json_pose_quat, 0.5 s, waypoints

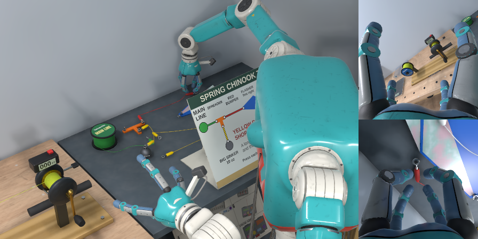R 323 -706 34, 0 -1 -100, 56 83 -1, 27, tips 0 -20 123, 20 0 124, 0 20 123, -20 0 123. L 394 322 431, 66 -75 -7, -74 -67 5, 126, tips 0 73 123, 73 0 123, 0 -73 123, -73 0 123. Base. Camera 278 1261 1258, 4 -82 -57, -100 -3 -3
{"right": {"position": [0.323, -0.706, 0.034], "rotation": [0.002, 0.293, 0.956, -0.005], "gripper": 0.027, "thumb": [0.000, -0.020, 0.123], "index": [0.020, 0.000, 0.124], "middle": [0.000, 0.020, 0.123], "ring": [-0.020, 0.000, 0.123]}, "left": {"position": [0.394, 0.322, 0.431], "rotation": [0.293, 0.674, -0.284, 0.615], "gripper": 0.126, "thumb": [0.000, 0.073, 0.123], "index": [0.073, 0.000, 0.123], "middle": [0.000, -0.073, 0.123], "ring": [-0.073, 0.000, 0.123]}, "base": [0.000, 0.000, 0.000]}

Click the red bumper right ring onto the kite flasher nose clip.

{"right": {"position": [0.323, -0.707, 0.026], "rotation": [0.002, 0.267, 0.964, -0.004], "thumb": [0.000, -0.019, 0.123], "index": [0.020, 0.000, 0.123], "middle": [0.000, 0.021, 0.123], "ring": [-0.019, 0.000, 0.123]}, "left": {"position": [0.393, 0.322, 0.431], "rotation": [0.293, 0.674, -0.285, 0.616]}}
